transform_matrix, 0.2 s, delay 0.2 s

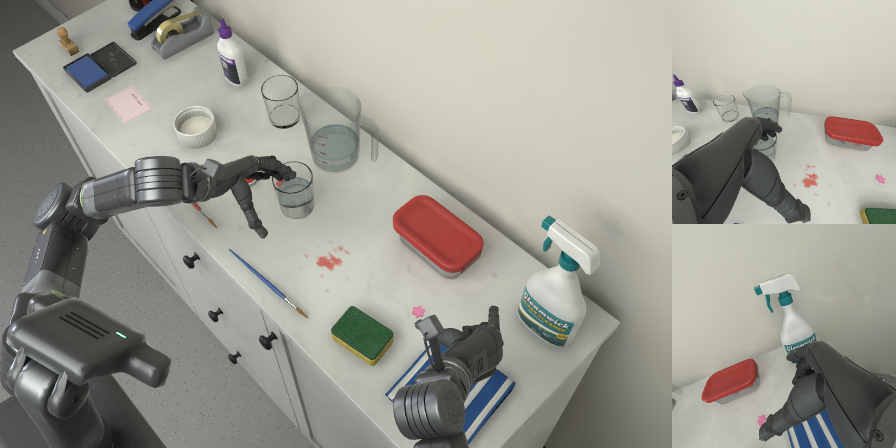R 565 -144 1011, 39 71 -59, 86 -51 -5, 72, tips 15 -12 123, 16 105 124, 6 43 75, -10 40 66, -21 39 60. L 499 220 1029, 31 -52 -79, -87 -48 -2, 96, tips 16 17 120, 21 -111 121, 4 -111 123, -13 -112 119, -27 -105 102. Camera 140 -426 1966, 35 47 -81, 74 -67 -7
right matrix: 0.331 0.860 0.389 0.565 0.486 -0.509 0.711 -0.144 0.809 -0.046 -0.586 1.011; gripper: 0.072; thumb: 0.015 -0.012 0.123; index: 0.016 0.105 0.124; middle: 0.006 0.043 0.075; ring: -0.010 0.040 0.066; little: -0.021 0.039 0.060
left matrix: 0.372 -0.874 0.312 0.499 -0.701 -0.485 -0.523 0.220 0.609 -0.025 -0.793 1.029; gripper: 0.096; thumb: 0.016 0.017 0.120; index: 0.021 -0.111 0.121; middle: 0.004 -0.111 0.123; ring: -0.013 -0.112 0.119; little: -0.027 -0.105 0.102

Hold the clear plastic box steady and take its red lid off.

right matrix: 0.230 0.939 0.255 0.616 0.556 -0.342 0.758 -0.109 0.799 -0.032 -0.601 0.990; index: 0.016 0.106 0.124
left matrix: 0.266 -0.942 0.203 0.568 -0.817 -0.332 -0.471 0.153 0.511 -0.041 -0.859 1.012; thumb: 0.015 0.017 0.120; index: 0.021 -0.110 0.121; little: -0.028 -0.107 0.100
